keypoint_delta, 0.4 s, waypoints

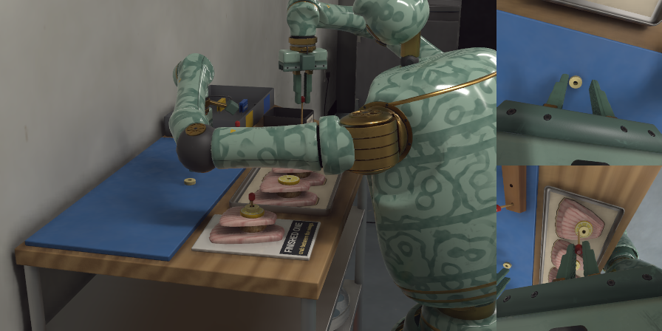R 128 430 1774, 0 100 -3, 97 1 25, 12. L -125 536 1595, 0 100 0, -26 0 -96, 36. Base. Camera 601, 0 32 95, 100 1 0

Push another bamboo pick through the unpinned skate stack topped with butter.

R515499488506501498497500496 L483503507498499500498499500 B500500500
